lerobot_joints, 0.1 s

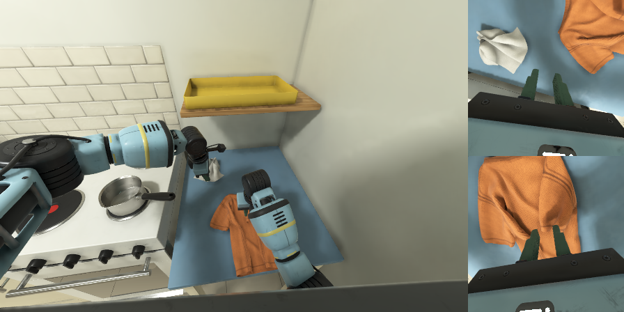R joints 29 -9 -20 95 -3 -112 18, 435 -86 866, 9 0 -100, 4 -100 0, 26. L joints 98 21 -104 79 84 -65 -26, 555 87 968, 20 -9 -97, -98 -8 -20, 28. Torso joints 514. Base. Head -3 40. Camera 102 -4 1448, 76 -4 -64, -5 -100 0
{"right_j1.pos": 28.9, "right_j2.pos": -8.8, "right_j3.pos": -19.8, "right_j4.pos": 94.9, "right_j5.pos": -2.8, "right_j6.pos": -112.4, "right_j7.pos": 17.9, "right_grip.pos": 24, "left_j1.pos": 97.7, "left_j2.pos": 20.6, "left_j3.pos": -104.1, "left_j4.pos": 78.7, "left_j5.pos": 84.4, "left_j6.pos": -65.2, "left_j7.pos": -25.5, "left_grip.pos": 26, "t1.pos": 513.8, "forward.pos": 0.0, "left.pos": 0.0, "turn_left.pos": 0.0, "pan.pos": -2.8, "tilt.pos": 40.1}

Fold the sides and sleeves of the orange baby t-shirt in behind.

{"right_j1.pos": 28.2, "right_j2.pos": -8.6, "right_j3.pos": -20.3, "right_j4.pos": 95.4, "right_j5.pos": -2.6, "right_j6.pos": -112.1, "right_j7.pos": 22.4, "right_grip.pos": 26, "left_j1.pos": 97.6, "left_j2.pos": 20.6, "left_j3.pos": -104.2, "left_j4.pos": 78.7, "left_j5.pos": 84.4, "left_j6.pos": -65.2, "left_j7.pos": -25.5, "left_grip.pos": 26, "t1.pos": 514.3, "forward.pos": 0.1, "left.pos": -0.1, "turn_left.pos": 0.0, "pan.pos": -2.7, "tilt.pos": 40.1}
